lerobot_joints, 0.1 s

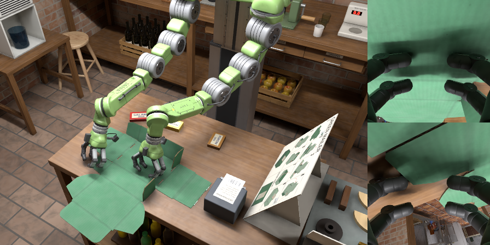R joints -2 45 23 24 17 -71 -43, 806 -182 15, 53 -3 -85, 36 91 20, 42, tips 18 -30 131, 18 28 130, -18 28 130, -18 -28 130. L joints -16 35 25 42 26 -100 -45, 710 37 8, 34 -1 -94, 3 100 0, 39, tips 19 27 131, 18 -27 130, -18 -28 130, -18 28 130. Torso joints 636. Base. Camera 1350 648 1071, -61 -41 -67, -56 83 -1
{"right_j1.pos": -2.1, "right_j2.pos": 44.9, "right_j3.pos": 23.1, "right_j4.pos": 24.2, "right_j5.pos": 16.7, "right_j6.pos": -71.2, "right_j7.pos": -42.9, "right_grip.pos": 34, "right_thumb_x.pos": 18.3, "right_thumb_y.pos": -30.4, "right_thumb_z.pos": 130.6, "right_index_x.pos": 18.4, "right_index_y.pos": 28.0, "right_index_z.pos": 130.2, "right_middle_x.pos": -18.4, "right_middle_y.pos": 27.7, "right_middle_z.pos": 130.3, "right_ring_x.pos": -18.4, "right_ring_y.pos": -27.8, "right_ring_z.pos": 130.3, "left_j1.pos": -16.1, "left_j2.pos": 35.4, "left_j3.pos": 24.9, "left_j4.pos": 42.4, "left_j5.pos": 26.2, "left_j6.pos": -100.2, "left_j7.pos": -45.2, "left_grip.pos": 31, "left_thumb_x.pos": 18.6, "left_thumb_y.pos": 27.5, "left_thumb_z.pos": 130.6, "left_index_x.pos": 18.4, "left_index_y.pos": -27.2, "left_index_z.pos": 130.2, "left_middle_x.pos": -18.4, "left_middle_y.pos": -27.8, "left_middle_z.pos": 130.5, "left_ring_x.pos": -18.4, "left_ring_y.pos": 28.1, "left_ring_z.pos": 130.3, "t1.pos": 635.9, "forward.pos": 0.0, "left.pos": 0.0, "turn_left.pos": 0.0}

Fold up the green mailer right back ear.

{"right_j1.pos": 0.6, "right_j2.pos": 43.9, "right_j3.pos": 24.1, "right_j4.pos": 24.2, "right_j5.pos": 26.3, "right_j6.pos": -70.7, "right_j7.pos": -45.8, "right_grip.pos": 32, "right_thumb_x.pos": 18.4, "right_thumb_y.pos": -28.7, "right_thumb_z.pos": 130.8, "right_index_x.pos": 18.4, "right_index_y.pos": 28.7, "right_index_z.pos": 130.5, "right_middle_x.pos": -18.4, "right_middle_y.pos": 28.0, "right_middle_z.pos": 130.4, "right_ring_x.pos": -18.4, "right_ring_y.pos": -28.1, "right_ring_z.pos": 130.4, "left_j1.pos": -16.0, "left_j2.pos": 34.9, "left_j3.pos": 23.7, "left_j4.pos": 42.4, "left_j5.pos": 25.3, "left_j6.pos": -98.0, "left_j7.pos": -46.1, "left_grip.pos": 38, "left_thumb_x.pos": 19.2, "left_thumb_y.pos": 28.6, "left_thumb_z.pos": 133.6, "left_index_x.pos": 18.4, "left_index_y.pos": -34.2, "left_index_z.pos": 135.2, "left_middle_x.pos": -18.4, "left_middle_y.pos": -27.9, "left_middle_z.pos": 130.5, "left_ring_x.pos": -18.4, "left_ring_y.pos": 28.6, "left_ring_z.pos": 130.7, "t1.pos": 634.9, "forward.pos": 0.0, "left.pos": 0.1, "turn_left.pos": 0.0}
